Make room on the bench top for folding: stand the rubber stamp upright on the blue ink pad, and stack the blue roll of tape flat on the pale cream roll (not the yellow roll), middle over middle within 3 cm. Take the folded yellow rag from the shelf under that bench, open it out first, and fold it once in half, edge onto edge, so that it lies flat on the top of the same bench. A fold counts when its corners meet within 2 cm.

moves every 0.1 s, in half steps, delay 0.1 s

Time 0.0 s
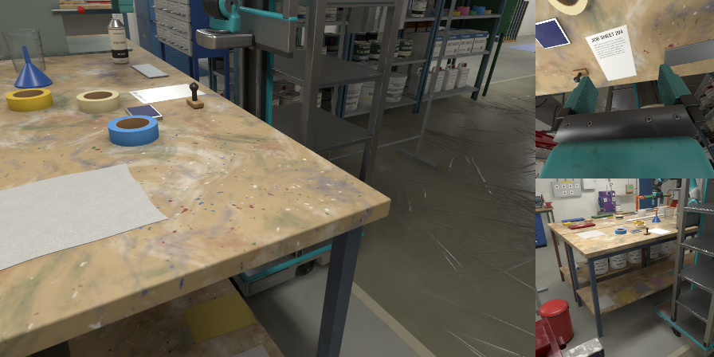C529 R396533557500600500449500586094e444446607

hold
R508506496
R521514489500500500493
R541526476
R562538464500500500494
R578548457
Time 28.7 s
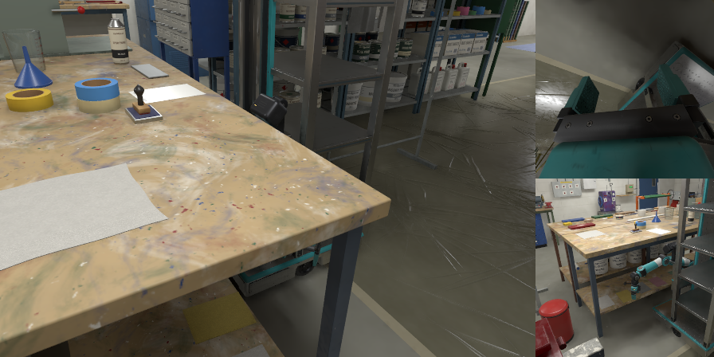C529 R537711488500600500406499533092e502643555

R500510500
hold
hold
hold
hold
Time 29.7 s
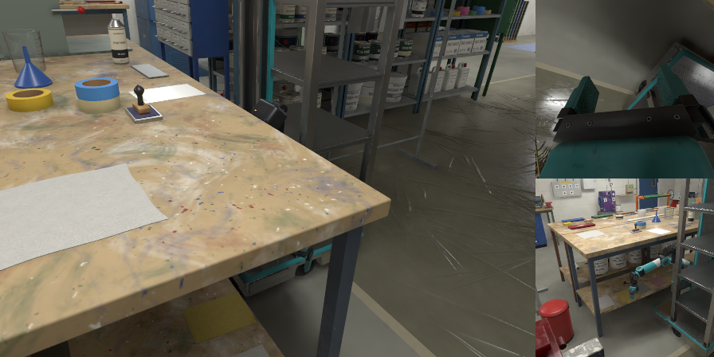C529 R529714485501600500410500543092e498644554

R407512464500536500500
R405514466500534500500
R406518468500534500500
R403522469500534500500
R402526470500532500500
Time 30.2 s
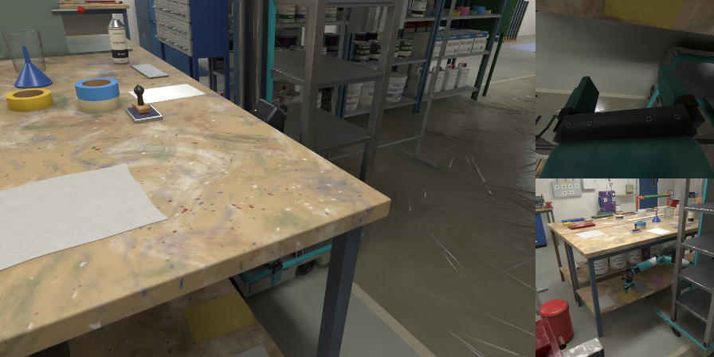C529 R504717476501600500428501569092e486645549

R402530473500530500500
R407530477500528500500
R410532479500526500500
R423526482499522502500
R441520485499518502500
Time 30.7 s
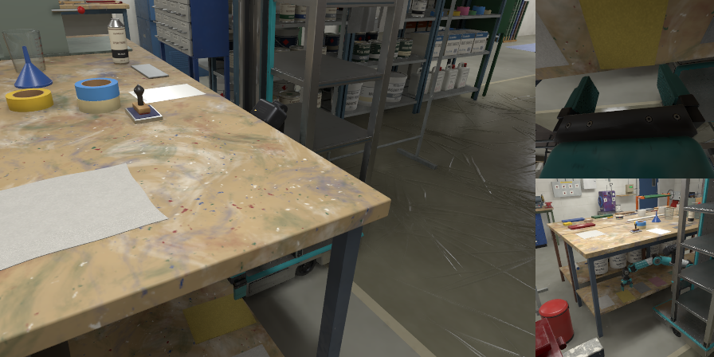C529 R480725470501600500448501585092e472651544

R462512491500512500500
R481506495500506500500
hold
hold
R500502500
hold
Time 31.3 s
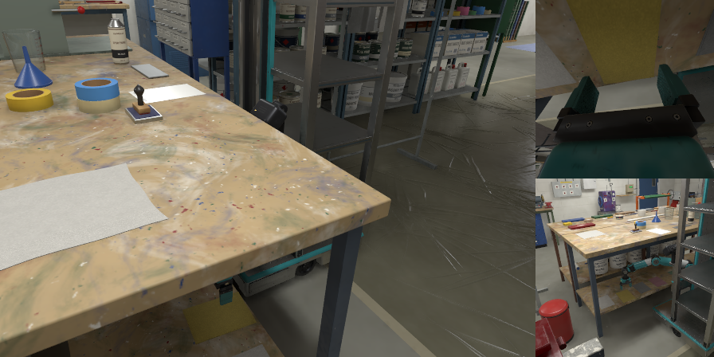C529 R472727468501600500455501589092e468655543

R500500500
R500502500
R500516497
R499536492500502500500
R497562488
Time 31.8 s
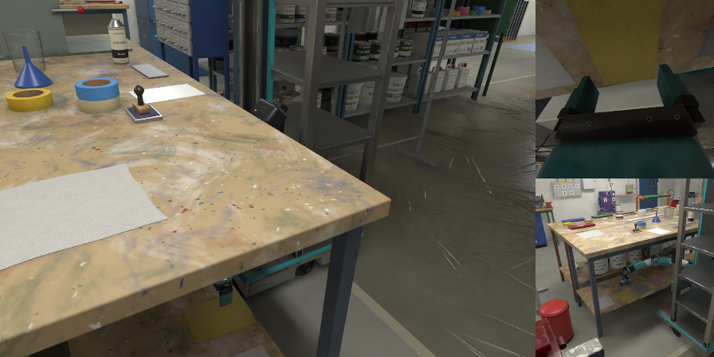C529 R472731467501600500455501589092e468658542

R497576485500504500500
R498578489
R500564493500502500500
R501548496
R500536497
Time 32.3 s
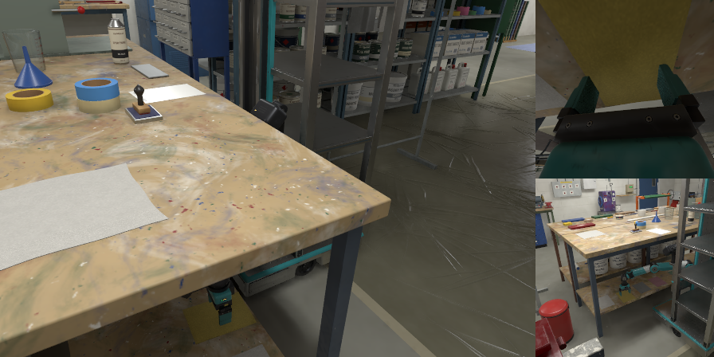C529 R472747465501600500457500590092e468674540

R498518499
R500508500
R500502500
hold
R500500500
hold
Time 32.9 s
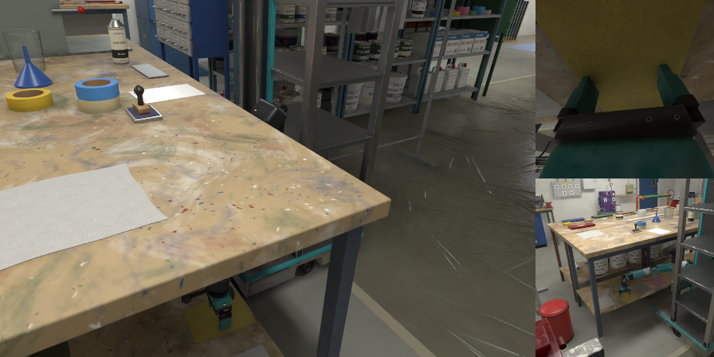C529 R472751464501600500457500590092e467680540

hold
R500504500
R500508500
R500510500
R500508500
R500510500
R500510503502500501493
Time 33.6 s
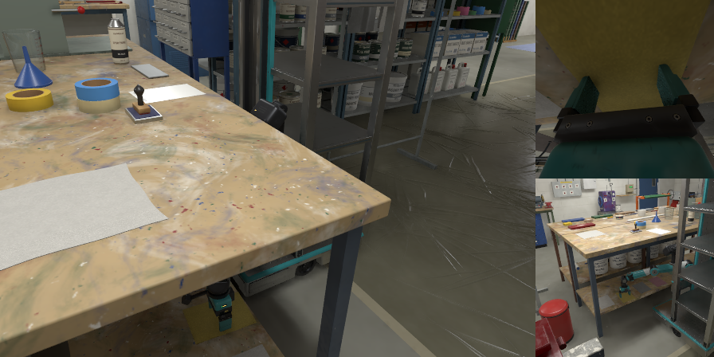C529 R472752464501600500457501590092e467682540

hold
hold
hold
R501510506503500500490
R499510504503500500490
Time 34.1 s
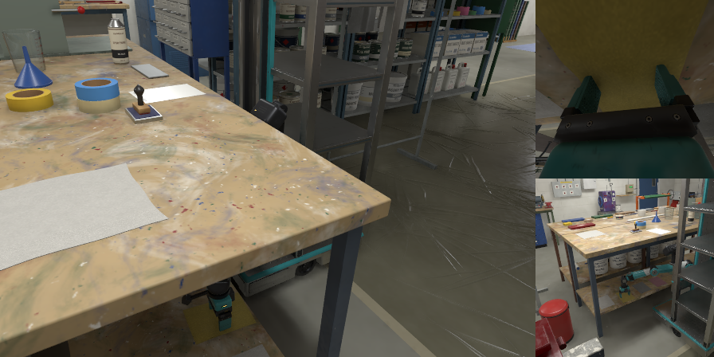C529 R472752464500600499457501590085e468683540

hold
hold
R499510504502500501492
hold
R501508506502500501490
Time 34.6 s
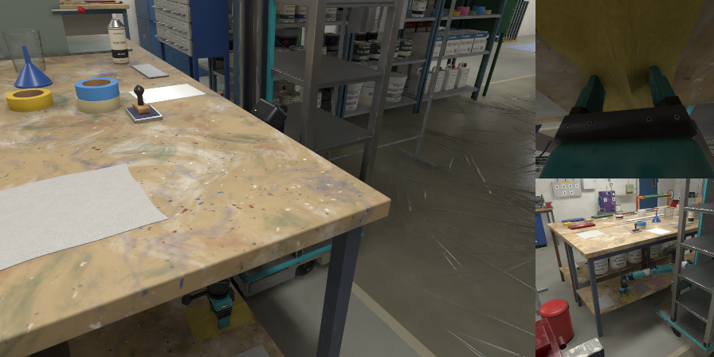C529 R472752464501600499457501590069e468683540

R501510506503500500490
R499510504503500500492
hold
R498510506502500501490
hold
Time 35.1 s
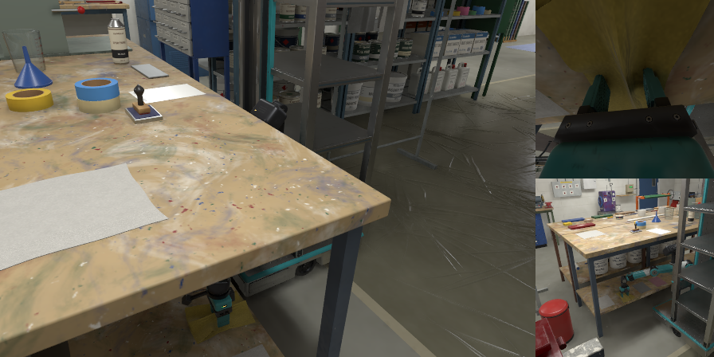C529 R472752464501600499457501590045e468683540

hold
hold
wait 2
R499508504504500501496
R499506504504500501490
R501504506504500501490
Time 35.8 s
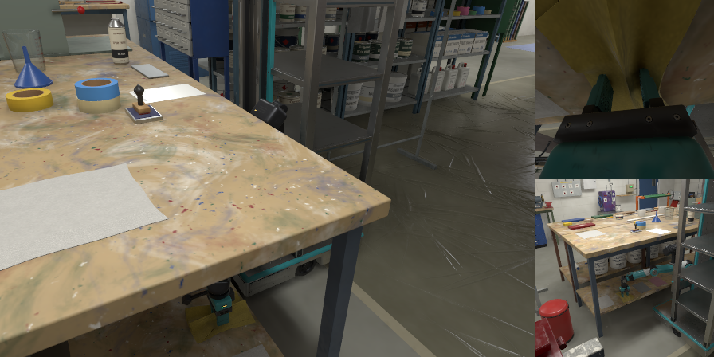C529 R472752464500600500457500590040e468684540

R501504506502500501490
R499504504502500501490
R498502503502500501490
hold
R499502502500500500497
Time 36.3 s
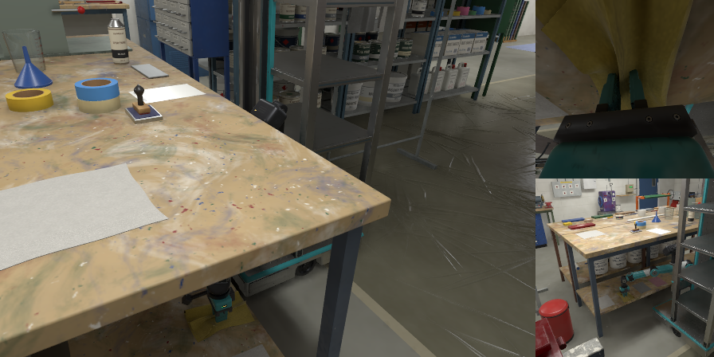C529 R472752464500600501457499590016e468684540

hold
R502502501500500500493
R502502501500500500493
hold
hold
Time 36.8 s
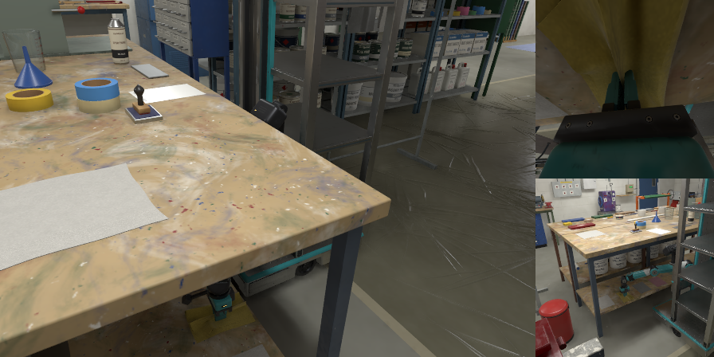C529 R472752464500600501457499590004e468683540

R500502500500500500495
hold
hold
hold
hold
R500500500
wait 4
R502492501
R502482501
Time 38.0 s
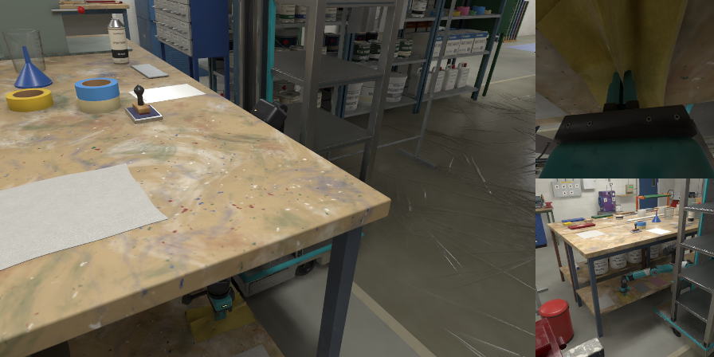C529 R472752464500600501457499590002e468683540

R499466502
R498452503
R498442503
R498440503
R498440503
